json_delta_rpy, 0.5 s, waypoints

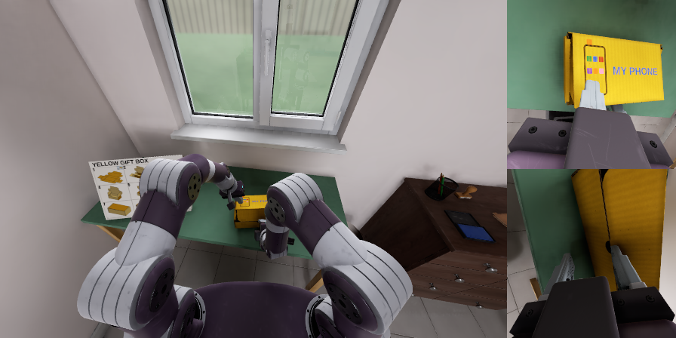R 386 -22 803, 63 17 -75, 76 2 65, 60. L 481 78 887, 18 -27 -95, -2 -96 27, 0. Base. Camera 24 3 1522, 72 2 -69, 3 -100 0

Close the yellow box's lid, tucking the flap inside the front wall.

{"right": {"position": {"x": 0.5, "y": -0.2, "z": -0.4}, "rotation": {"roll": 0.1, "pitch": 0.0, "yaw": 0.0}}, "left": {"position": {"x": -17.6, "y": -29.2, "z": -21.4}, "rotation": {"roll": 0.1, "pitch": 2.1, "yaw": 0.4}}, "base": {"forward": -0.1, "left": 0.1, "turn_left": 0.0}}
